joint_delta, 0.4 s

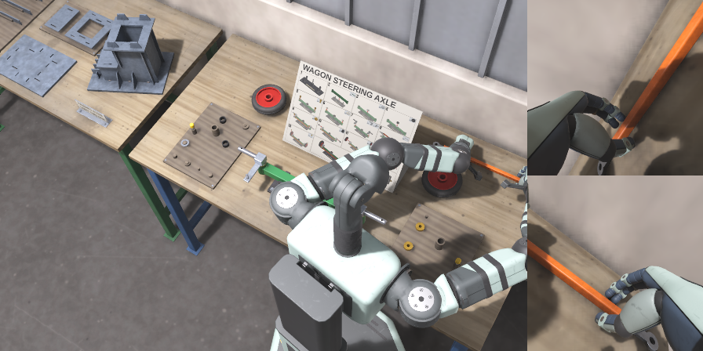R joints 98 30 49 64 11 -8 -44, 692 -175 5, 8 32 -94, 98 17 14, 23, tips 13 22 104, 19 57 106, 5 58 105, -8 34 56. L joints 101 -19 38 48 57 3 -8, 658 22 6, 10 22 -97, -98 -17 -13, 23, tips 13 -21 104, 20 -57 105, 5 -58 105, -8 -34 56. Torso joints 705. Base. Camera -424 -384 1743, 30 42 -86, 68 -72 -11

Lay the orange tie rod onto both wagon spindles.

R499500500499500500500487t500506500i501494500m500492500r500499500 L500500500500500500500487t500494500i500509500m500508500r500500500 B500500500
